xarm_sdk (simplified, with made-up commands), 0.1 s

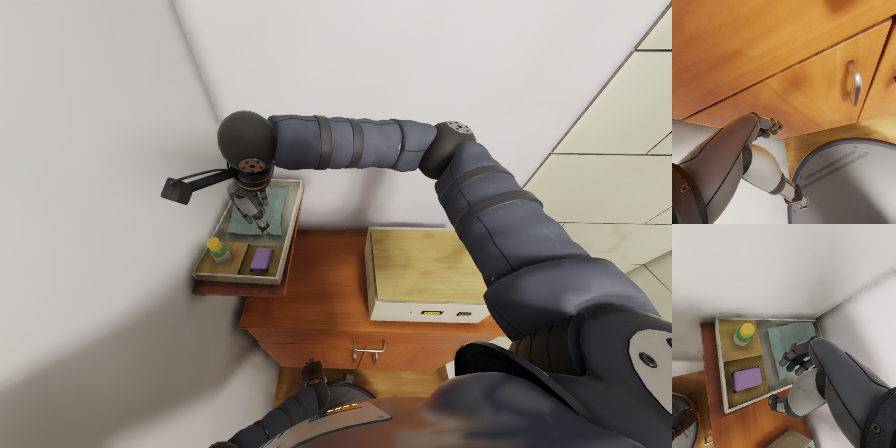R 474 30 1206, -13 -10 -99, 90 40 -16, 45, tips 15 17 125, 21 77 126, 4 77 126, -13 77 122, -27 79 109. L 240 -5 566, -26 0 -97, -97 0 26, 96, tips 15 12 123, 21 -106 124, 4 -106 125, -13 -107 122, -28 -104 102. Base. Head -19 49. Camera 124 -26 1562, 62 -21 -75, -32 -95 0
right.set_servo_cartesian([474.1, 29.5, 1205.6, -170.8, 1.9, 114.3])
right.set_gripper_position(399)
right.move_thumb(15.2, 17.0, 124.5)
right.move_index(21.5, 77.2, 125.7)
right.move_middle(4.3, 77.0, 125.5)
right.move_ring(-12.8, 77.5, 121.5)
right.move_little(-27.3, 79.1, 108.9)
left.set_servo_cartesian([240.2, -5.0, 565.8, 165.1, 0.1, -89.9])
left.set_gripper_position(850)
left.move_thumb(15.1, 12.0, 123.1)
left.move_index(21.1, -105.7, 124.2)
left.move_middle(4.0, -106.2, 125.3)
left.move_ring(-12.5, -106.9, 121.6)
left.move_little(-28.2, -104.4, 102.2)
base.move(0.0, 0.0, 0.0)
head.move(-18.9, 48.9)

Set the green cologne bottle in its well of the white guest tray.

right.set_servo_cartesian([472.3, 20.1, 1207.0, -170.5, 2.0, 114.4])
right.set_gripper_position(400)
right.move_thumb(15.2, 17.1, 124.5)
right.move_index(21.4, 77.3, 125.7)
right.move_middle(4.3, 77.1, 125.5)
right.move_ring(-12.8, 77.6, 121.5)
right.move_little(-27.2, 78.7, 108.8)
left.set_servo_cartesian([240.4, -4.8, 565.7, 165.2, 0.1, -89.9])
left.move_index(21.1, -105.6, 124.2)
left.move_ring(-12.6, -106.9, 121.5)
